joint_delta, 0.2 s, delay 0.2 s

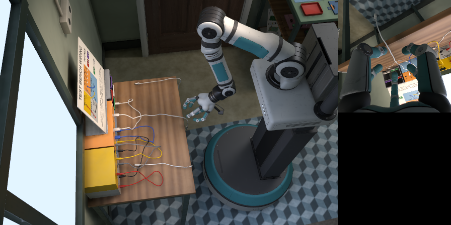R joints 20 63 140 -16 -63 -18, 425 -63 863, 66 3 -75, 74 18 65, 65, tips 0 -41 146, 39 -13 146, 24 33 147, -24 33 146, -39 -12 146. Torso joints 848. Base. Camera 626 781 2360, -5 -49 -87, -99 11 0

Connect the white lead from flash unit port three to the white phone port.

R483586467543510108491t500505498i493503498m495494498r504494498l507502498 B500500500
